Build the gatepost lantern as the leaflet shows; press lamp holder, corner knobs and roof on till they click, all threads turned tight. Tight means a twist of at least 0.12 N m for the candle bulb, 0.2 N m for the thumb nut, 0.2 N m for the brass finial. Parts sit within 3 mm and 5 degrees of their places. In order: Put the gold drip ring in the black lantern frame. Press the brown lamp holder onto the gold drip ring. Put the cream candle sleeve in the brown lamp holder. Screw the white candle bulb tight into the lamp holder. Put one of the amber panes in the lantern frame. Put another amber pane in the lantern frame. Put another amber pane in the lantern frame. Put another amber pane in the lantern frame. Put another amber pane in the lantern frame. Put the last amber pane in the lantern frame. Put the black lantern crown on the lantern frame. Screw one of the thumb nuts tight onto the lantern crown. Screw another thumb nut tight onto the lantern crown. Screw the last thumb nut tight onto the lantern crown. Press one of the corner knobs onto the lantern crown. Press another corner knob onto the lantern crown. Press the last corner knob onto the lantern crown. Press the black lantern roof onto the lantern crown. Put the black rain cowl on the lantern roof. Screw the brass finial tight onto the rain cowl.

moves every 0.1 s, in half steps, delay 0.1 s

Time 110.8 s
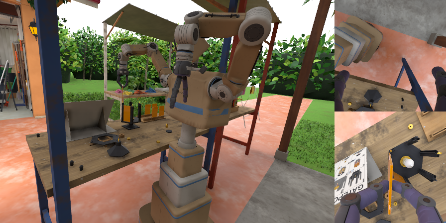C514 R413542588497599512596500528000t500492645i500506646e470464592 L517531402500600500460500408126t500575646i500426647e572462394

hold
hold
R504500499
R505504497501502498500
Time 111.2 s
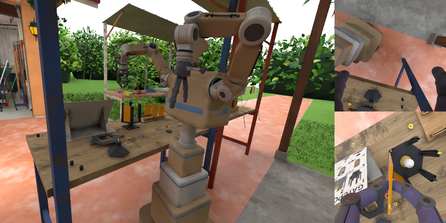C514 R413542587497599512596500528000t500492645i500506646e470464592 L517531402500600500460500408126t500575646i500426647e572462394

R507508496
R505508497
R504508499
R502506501
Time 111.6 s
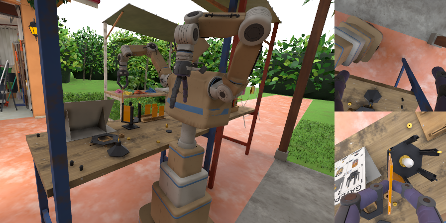C514 R414544587498599512596499527000t500492645i500506646e469464592 L517531402500600500460500408126t500575646i500426647e572462394

R502508501
R502508501
R502508501
R504506499
